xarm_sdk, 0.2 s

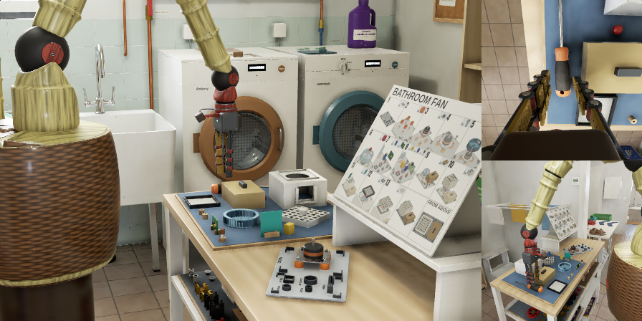R 595 4 86, 1 0 -100, -31 -95 0, 38. Base. Camera -640 -1631 616, 60 76 -24, 78 -62 0
arm.set_servo_cartesian([595.4, 3.6, 86.3, 180.0, -0.4, -17.9])
arm.set_gripper_position(244)
base.move(0.0, 0.0, 0.0)

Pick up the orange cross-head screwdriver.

arm.set_servo_cartesian([595.4, 3.6, 86.4, 180.0, -0.4, -17.9])
